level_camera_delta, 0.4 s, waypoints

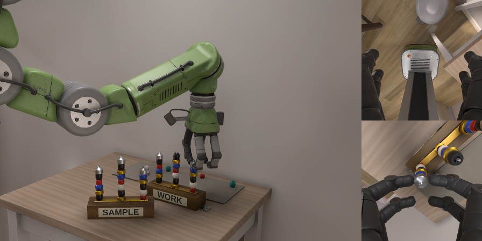R 56 335 926, 0 100 0, -29 0 96, 19, tips 18 -17 131, 18 18 130, -18 17 130, -18 -18 130. L -562 266 1033, 0 100 0, 98 0 18, 126, tips 18 74 147, 18 -74 147, -18 -74 147, -18 74 147. Base. Camera 1253, 1 23 97, 100 -3 0

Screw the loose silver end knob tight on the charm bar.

R499500504500476500481t500506497i500488495m500488495r500512495 L500500500 B500500500
